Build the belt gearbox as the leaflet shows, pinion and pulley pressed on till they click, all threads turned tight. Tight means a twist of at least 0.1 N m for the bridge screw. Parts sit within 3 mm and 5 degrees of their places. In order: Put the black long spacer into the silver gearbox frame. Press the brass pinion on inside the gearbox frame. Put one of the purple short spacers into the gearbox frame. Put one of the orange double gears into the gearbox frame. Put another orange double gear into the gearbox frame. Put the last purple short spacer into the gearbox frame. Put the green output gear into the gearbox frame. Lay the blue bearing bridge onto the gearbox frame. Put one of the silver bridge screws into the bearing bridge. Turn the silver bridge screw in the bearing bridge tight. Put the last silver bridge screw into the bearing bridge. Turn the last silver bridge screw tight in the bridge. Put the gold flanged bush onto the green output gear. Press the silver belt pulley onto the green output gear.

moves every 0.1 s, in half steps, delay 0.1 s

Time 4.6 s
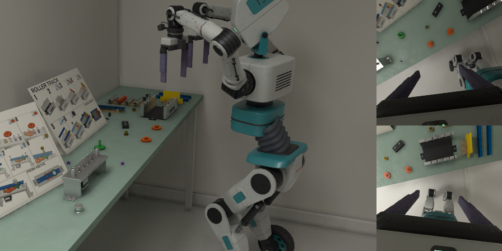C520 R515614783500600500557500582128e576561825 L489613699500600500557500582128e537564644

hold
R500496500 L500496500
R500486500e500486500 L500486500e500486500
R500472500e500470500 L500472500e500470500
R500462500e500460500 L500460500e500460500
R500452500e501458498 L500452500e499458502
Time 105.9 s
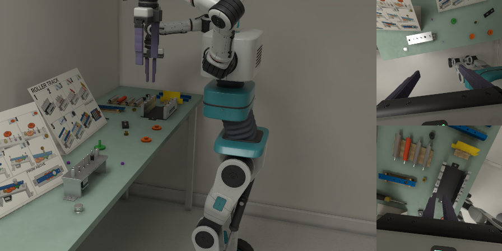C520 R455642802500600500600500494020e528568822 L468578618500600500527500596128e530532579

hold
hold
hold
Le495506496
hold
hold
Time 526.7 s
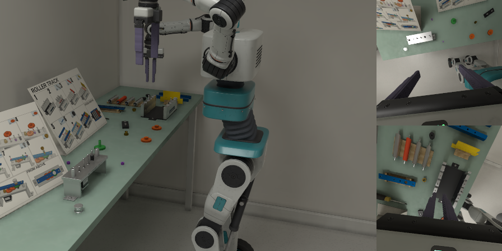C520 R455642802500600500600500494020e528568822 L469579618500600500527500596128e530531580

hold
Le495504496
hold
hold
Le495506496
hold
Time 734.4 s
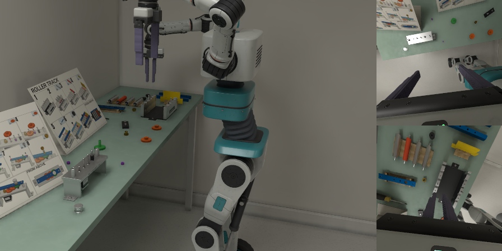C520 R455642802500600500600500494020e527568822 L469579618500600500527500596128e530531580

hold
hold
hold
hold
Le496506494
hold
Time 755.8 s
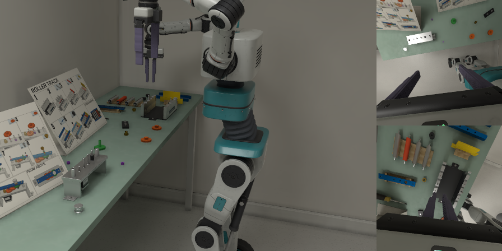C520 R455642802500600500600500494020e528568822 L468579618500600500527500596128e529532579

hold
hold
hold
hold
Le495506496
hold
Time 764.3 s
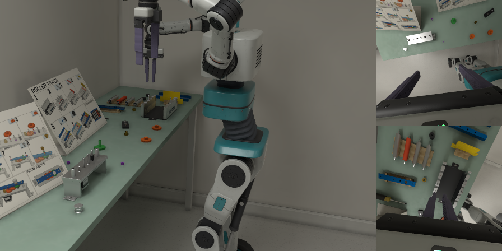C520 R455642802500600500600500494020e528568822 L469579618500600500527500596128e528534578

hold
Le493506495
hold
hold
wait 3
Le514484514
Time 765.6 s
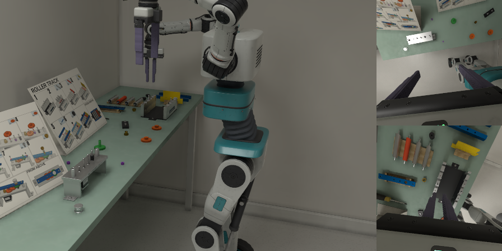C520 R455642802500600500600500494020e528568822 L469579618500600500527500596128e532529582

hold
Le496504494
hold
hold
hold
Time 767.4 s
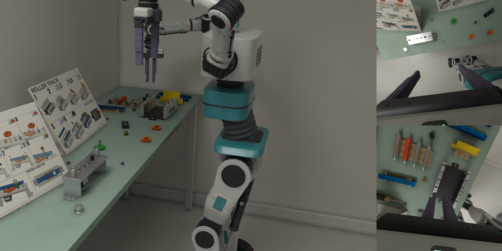C520 R455642802500600500600500494020e527568822 L468579617500600500527500596128e530532579

Le495506496
hold
hold
Le495504496
hold
hold
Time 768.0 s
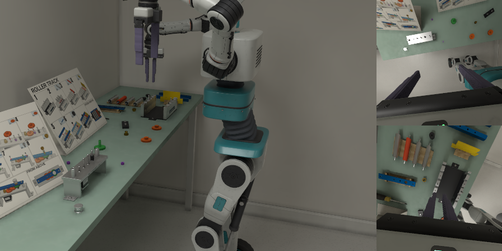C520 R455642802500600500600500494020e528568822 L469578618500600500527500596128e528533578

hold
hold
Le495506496
hold
hold
hold
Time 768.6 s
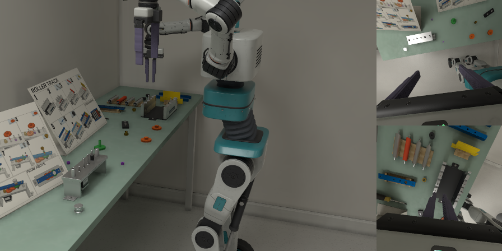C520 R455642802500600500600500494020e528568822 L468579618500600500527500596128e528534577

hold
Le506492507
Le517478517
Le525470525
Le520478521
hold
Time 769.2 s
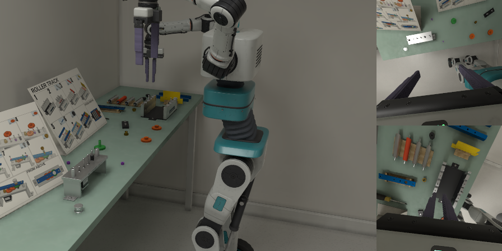C520 R455642802500600500600500494020e527568822 L469579618500600500527500596128e531530580

hold
hold
hold
Le496506494
hold
hold
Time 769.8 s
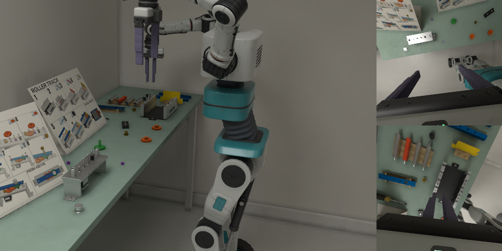C520 R455642802500600500600500494020e528568822 L469578618500600500527500596128e532530581

hold
hold
Le494506493
hold
Le494508493
hold
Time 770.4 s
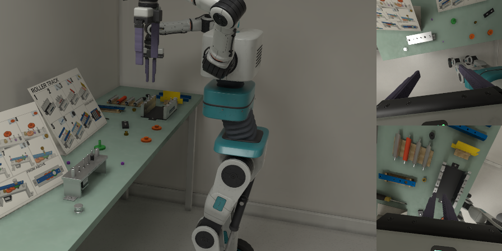C520 R455642802500600500600500494020e527568822 L468579618500600500527500596128e531531580

hold
hold
hold
Le493506495
hold
hold
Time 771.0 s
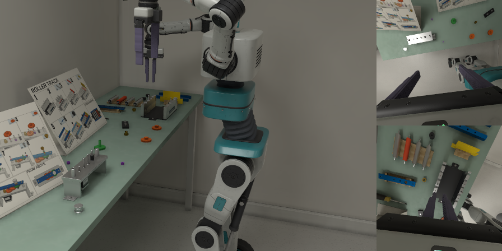C520 R455642802500600500600500494020e528568822 L469579618500600500527500596128e530532579

hold
hold
hold
Le494506493
hold
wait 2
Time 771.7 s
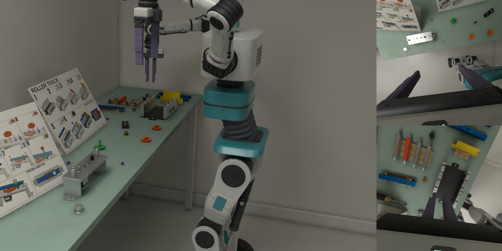C520 R455642802500600500600500494020e527568822 L469579617500600500527500596128e529533578

hold
hold
Le493508495
hold
hold
hold
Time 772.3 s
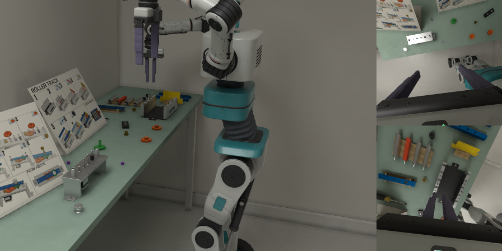C520 R455642802500600500600500494020e528568822 L468579618500600500527500596128e528534577

hold
Le505494504
Le516480515
Le525472525
Le522478521
hold
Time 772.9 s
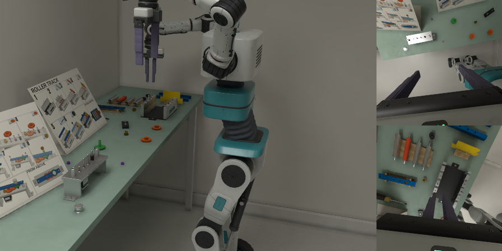C520 R455643802500600500600500494020e527568822 L469579618500600500527500596128e531530580

hold
hold
hold
hold
Le492508493
hold
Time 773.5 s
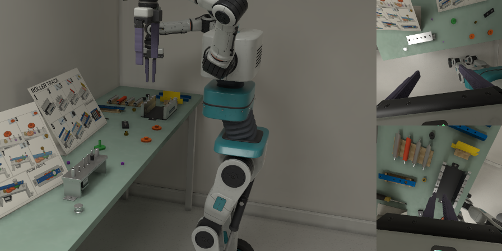C520 R455642802500600500600500494020e528568822 L469579618500600500527500596128e532529582

hold
hold
hold
hold
Le492508493
hold
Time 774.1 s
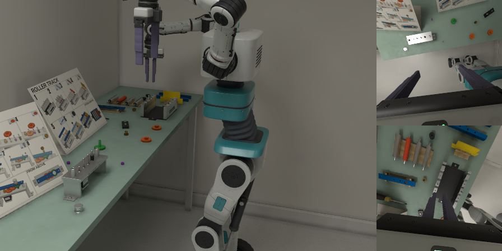C520 R455642802500600500600500494020e528568822 L469579618500600500527500596128e531530581

hold
hold
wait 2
Le492508493
hold
hold
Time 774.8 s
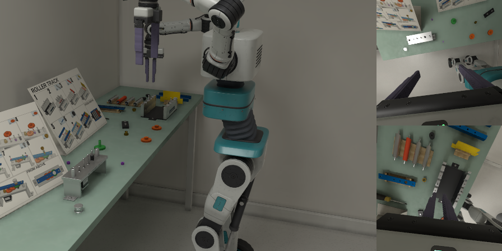C520 R455642802500600500600500494020e527568822 L468578618500600500527500596128e530532579

hold
hold
hold
Le495506496
hold
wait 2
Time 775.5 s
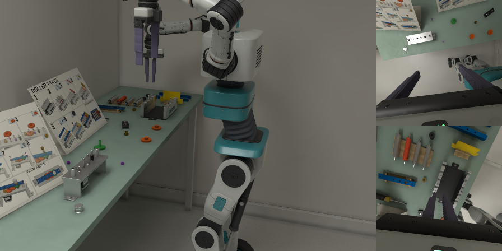C520 R455642802500600500600500494020e528568822 L469579617500600500527500596128e529533578

hold
Le493506495
hold
hold
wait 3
Le514484514
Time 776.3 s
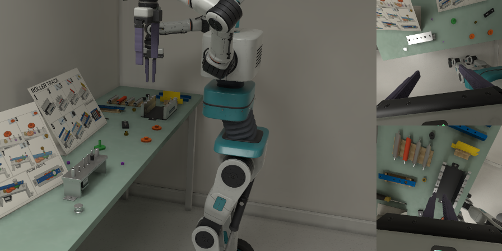C520 R455642802500600500600500494020e528568822 L469579618500600500527500596128e528534577

Le527470525
Le524474522
hold
hold
hold
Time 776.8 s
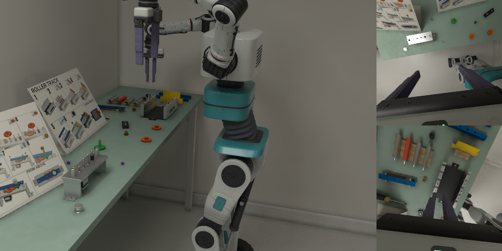C520 R455642802500600500600500494020e528568822 L469579618500600500527500596128e532529581

hold
Le494506493
hold
hold
hold
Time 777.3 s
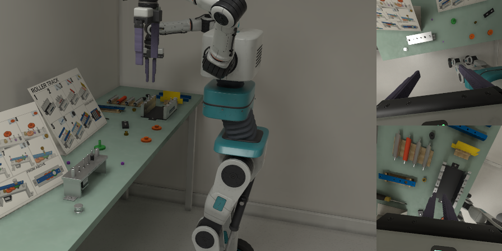C520 R455642802500600500600500494020e527568822 L468579618500600500527500596128e531530581

hold
hold
Le494508493
hold
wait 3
Le494506493
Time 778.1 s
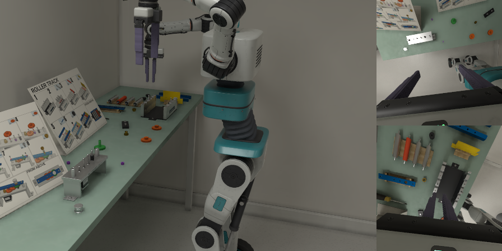C520 R455642802500600500600500494020e527568822 L469579618500600500527500596128e530531580

hold
Le493508495
hold
hold
hold
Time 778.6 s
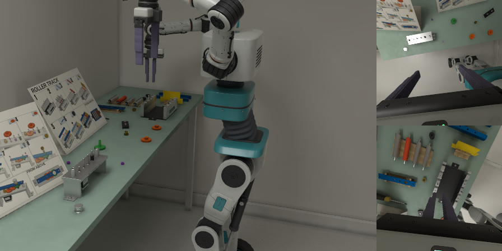C520 R455642802500600500600500494020e528568822 L468579618500600500527500596128e529533579

hold
hold
hold
Le494506493
hold
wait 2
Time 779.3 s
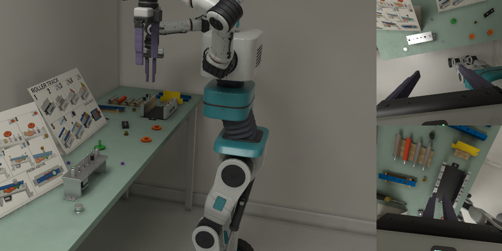C520 R455642802500600500600500494020e527568822 L469579617500600500527500596128e528533578

hold
hold
hold
Le495506496
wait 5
Le514484514
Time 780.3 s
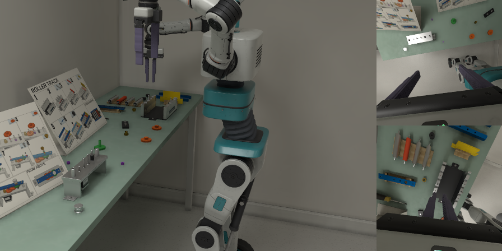C520 R455642802500600500600500494020e527568822 L469579618500600500527500596128e528534577

Le527470525
Le523474524
hold
hold
hold
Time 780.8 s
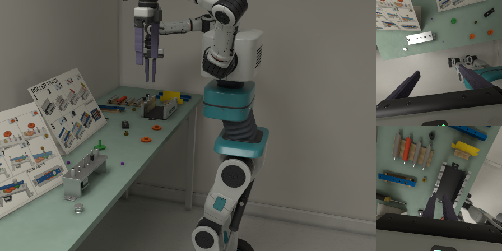C520 R455642802500600500600500494020e528568822 L469579618500600500527500596128e532529581

hold
hold
Le494506493
hold
hold
